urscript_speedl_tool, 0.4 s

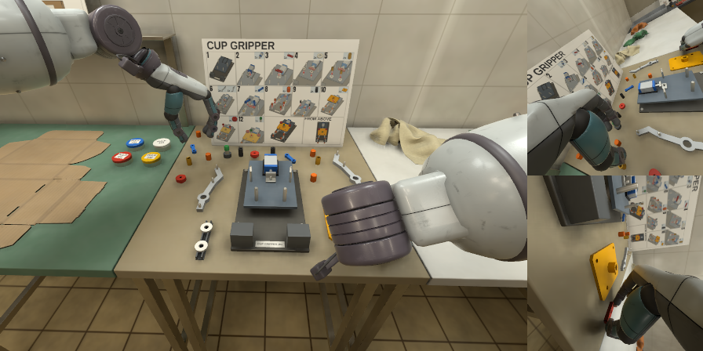R 262 375 323, 75 66 5, -6 -1 100, 19, tips 21 30 153, 23 85 154, 9 54 84. L -172 281 563, 0 100 0, -83 0 -55, 45, tips 22 -25 153, 34 -91 155, 9 -90 154. Base. Camera 396, 0 60 80, 100 0 0

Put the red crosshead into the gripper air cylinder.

speedl(in_tool([-0.019, 0.000, -0.018, 0.00, 0.00, 0.00]), a=5) # right
rq_move(247) # right
set_thumb([0.003, 0.002, -0.001]) # right
set_index([0.000, 0.000, 0.000]) # right
set_middle([0.000, 0.000, -0.008]) # right
speedl(in_tool([0.000, 0.000, 0.000, 0.00, 0.00, 0.00]), a=5) # left
rq_move(159) # left
set_thumb([0.000, 0.000, 0.000]) # left
set_index([0.000, 0.000, 0.000]) # left
set_middle([0.000, 0.000, 0.000]) # left
set_base([0.000, 0.000, 0.000])
